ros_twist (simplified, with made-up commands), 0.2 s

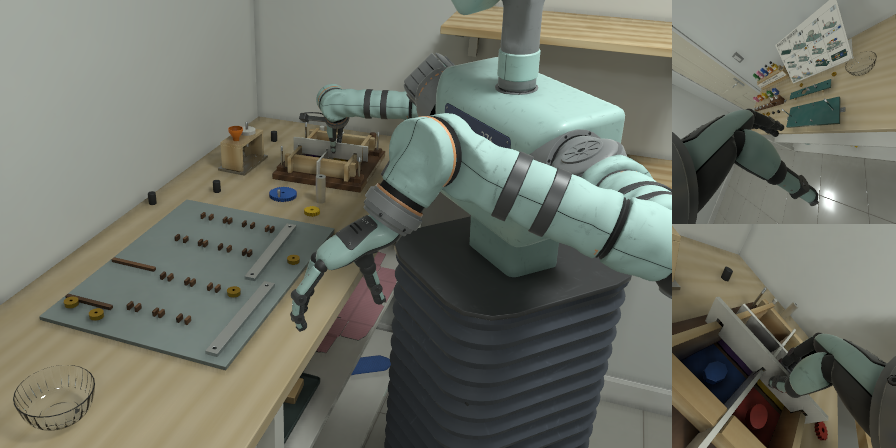R 2 -738 74, -1 -8 -100, -60 -79 8, 0, tips 14 32 104, 18 45 105, 5 43 106. L 484 315 361, 0 0 -100, -100 0 0, 81, tips 13 10 103, 18 -89 104, 3 -90 105. Base. Camera 773 913 828, -37 -79 -48, -91 42 2

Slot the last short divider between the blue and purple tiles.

right_twist: {linear: {x: -0.004, y: 0.000, z: -0.026}, angular: {x: 0.00, y: 0.00, z: 0.00}}
right_gripper: {position: 0.000}
right_thumb: {thumb_x: 0.000, thumb_y: 0.000, thumb_z: 0.000}
right_index: {index_x: 0.000, index_y: 0.000, index_z: 0.000}
right_middle: {middle_x: 0.000, middle_y: 0.000, middle_z: 0.000}
left_twist: {linear: {x: 0.000, y: 0.000, z: 0.000}, angular: {x: 0.00, y: 0.00, z: 0.00}}
left_gripper: {position: 0.081}
left_thumb: {thumb_x: 0.000, thumb_y: 0.000, thumb_z: 0.000}
left_index: {index_x: 0.000, index_y: 0.000, index_z: 0.000}
left_middle: {middle_x: 0.000, middle_y: 0.000, middle_z: 0.000}
cmd_vel: {linear: {x: 0.000, y: 0.000}, angular: {z: 0.00}}
